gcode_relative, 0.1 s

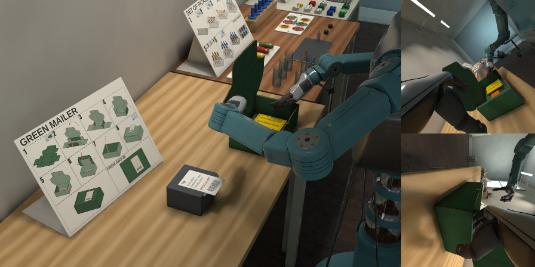R 447 -117 916, 77 4 -64, 1 100 7, 35, tips 15 21 124, 21 72 126, 4 72 125. L 456 224 1030, 9 -45 -89, -22 86 -46, 82, tips 15 2 124, 21 -95 126, 4 -95 125. Base. Camera -57 1515 1912, 37 -75 -55, -90 -44 0

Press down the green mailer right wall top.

T1 G91 G1 X5.1 Y0.4 Z-7.9 A0.0 B0.0 C0.0 S35.4
T2 G91 G1 X7.7 Y1.9 Z9.3 A-4.8 B2.1 C2.1 S82.0
